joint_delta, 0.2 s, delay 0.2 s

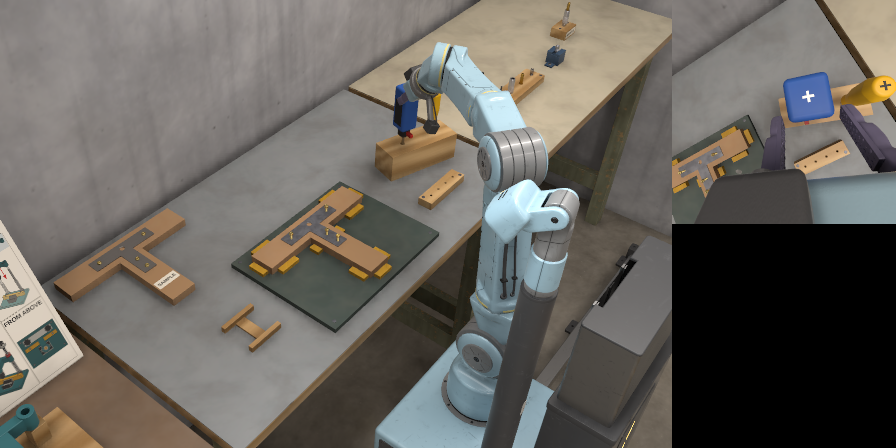R joints 0 2 -38 96 8 51 -43, 484 -266 204, 63 -21 -75, -32 -95 -1, 56. Torso joints 312. Base. Camera -302 950 1107, 47 -58 -66, -77 -63 1

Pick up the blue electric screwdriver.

R519542504511575453458500 B500500500
